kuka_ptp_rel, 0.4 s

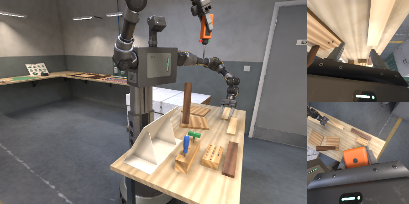R joints 147 8 -111 66 -70 57 101, 540 -38 733, 20 38 -90, 88 -47 0, 42. L joints 62 78 -95 87 -45 24 17, 399 506 123, 11 -49 -86, 99 12 6, 78. Torso joints 877. Base. Camera 1084 -772 636, -76 57 -30, 60 80 1

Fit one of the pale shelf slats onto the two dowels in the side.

R: PTP_REL {A1 -0.01, A2 0.06, A3 -0.01, A4 0.03, A5 0.00, A6 -0.01, A7 -0.03}
R: GRIP(31.8)
L: PTP_REL {A1 1.08, A2 -1.23, A3 2.93, A4 -8.43, A5 -1.70, A6 5.05, A7 8.32}
